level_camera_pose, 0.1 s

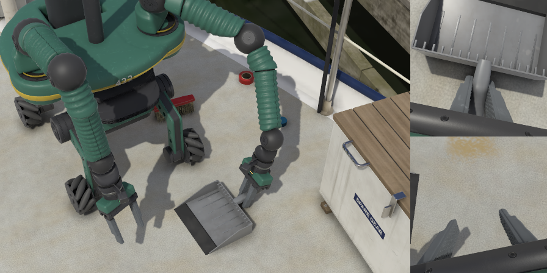R -219 1608 1132, 25 94 -23, -67 0 -74, 70. L 131 1707 1323, -29 94 -18, -51 0 86, 22. Base. Camera 1736, 0 73 69, 100 0 0
R445902533525594477433500426070 L533927581471594482449500586022 B500500500

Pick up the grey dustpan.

L533927581470594482449500586000
